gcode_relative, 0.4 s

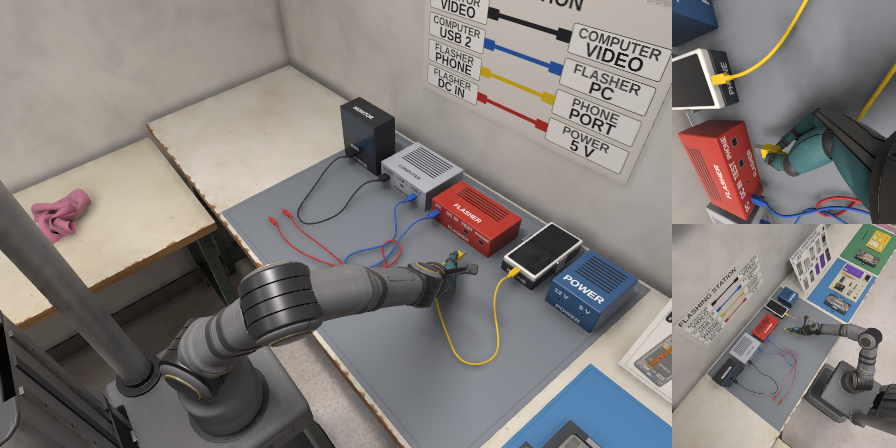R 583 -47 42, 84 53 -11, -1 -19 -98, 3, tips 17 27 104, 14 48 105, 6 38 52. Base. Camera 82 -457 796, 35 62 -70, 81 -58 -11

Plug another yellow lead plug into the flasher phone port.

G91 G1 X31.3 Y0.7 Z-7.5 A3.3 B-0.7 C1.2 S0.0
